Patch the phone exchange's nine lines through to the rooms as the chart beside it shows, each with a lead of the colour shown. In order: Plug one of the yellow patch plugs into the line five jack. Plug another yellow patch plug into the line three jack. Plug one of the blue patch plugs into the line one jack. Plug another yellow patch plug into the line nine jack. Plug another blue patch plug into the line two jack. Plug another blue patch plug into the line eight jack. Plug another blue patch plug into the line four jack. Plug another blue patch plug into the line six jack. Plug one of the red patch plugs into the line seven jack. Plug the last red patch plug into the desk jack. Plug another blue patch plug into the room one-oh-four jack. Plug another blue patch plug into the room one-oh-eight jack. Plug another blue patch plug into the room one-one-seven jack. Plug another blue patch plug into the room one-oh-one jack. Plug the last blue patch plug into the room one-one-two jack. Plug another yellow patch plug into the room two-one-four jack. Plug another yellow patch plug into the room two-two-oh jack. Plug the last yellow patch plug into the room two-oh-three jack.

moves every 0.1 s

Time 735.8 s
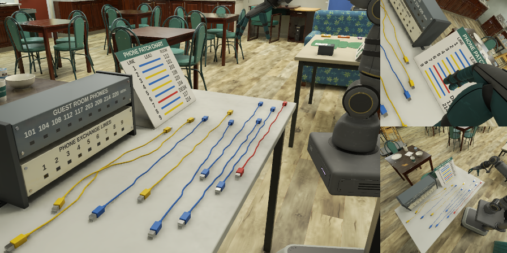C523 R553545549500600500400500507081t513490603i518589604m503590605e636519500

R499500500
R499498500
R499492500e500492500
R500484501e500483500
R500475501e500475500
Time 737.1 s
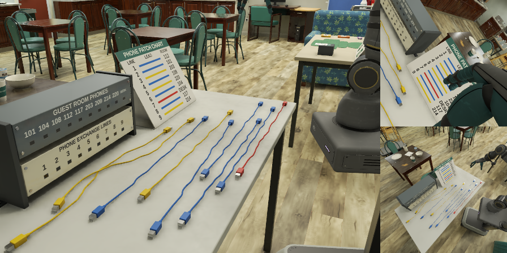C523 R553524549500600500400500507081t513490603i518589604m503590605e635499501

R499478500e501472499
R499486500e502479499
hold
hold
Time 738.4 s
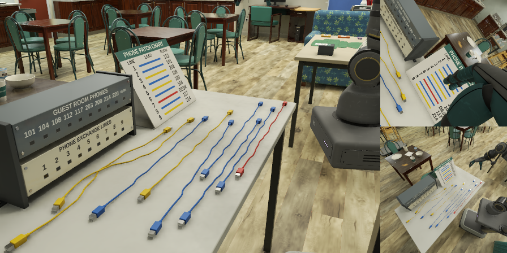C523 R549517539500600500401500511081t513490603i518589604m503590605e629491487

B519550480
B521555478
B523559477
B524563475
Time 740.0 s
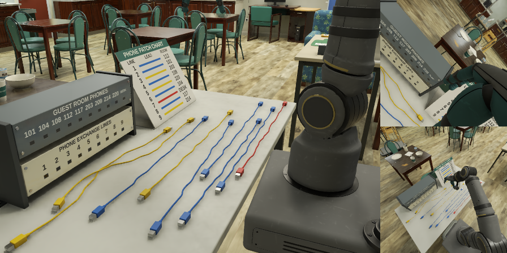C523 R506517474500600500407500538081t513490603i518589604m503590605e571491402

B510528489
B507520492
B505512495
hold
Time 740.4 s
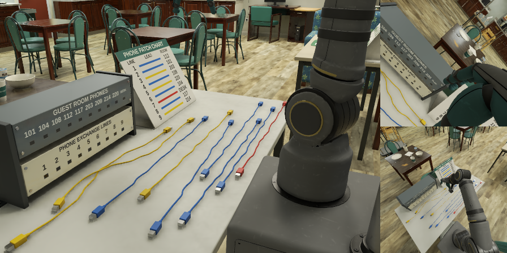C523 R502517469500600500408500540081t513490603i518589604m503590605e564491396

hold
hold
hold
hold
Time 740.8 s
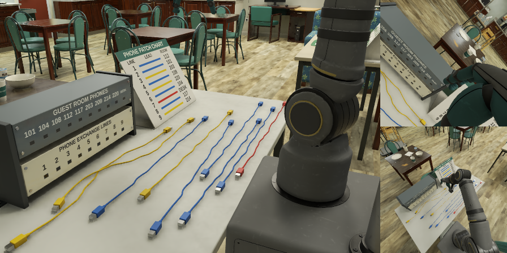C523 R502517469500600500408500540081t513490603i518589604m503590605e564491395

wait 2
Rm500499500
Ri498500500m500484499
Ri496500500m500463488
Ri496500500m501453468
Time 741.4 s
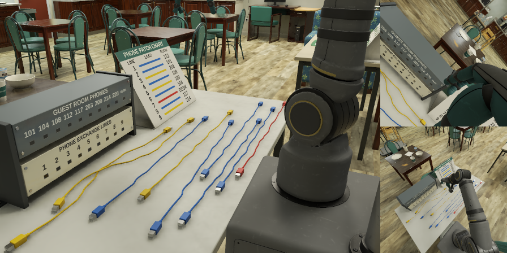C523 R502517469500600500408500540078t513490603i516589604m503571603e564491395

Ri497500500m502465463
hold
hold
Rm500499494
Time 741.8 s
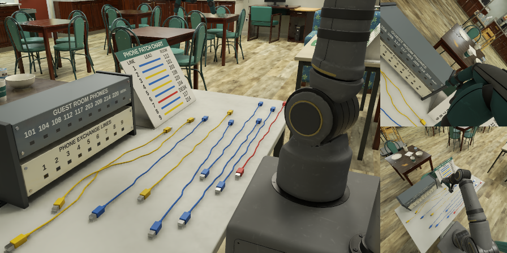C523 R502517469500600500408500540061t513489603i513589604m505536567e564491395

Rm500500496
R497501501
R490507502499499499500
R477518503498498498500
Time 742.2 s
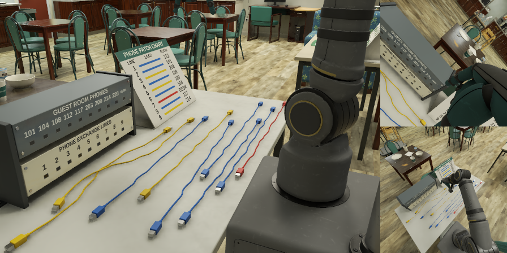C523 R501518469500600500408500540061t513489603i513589604m505536563e563491396

R461533504497496497500
R445549503495494497500
R433566499493492497500
R424581491490491498500e462509540
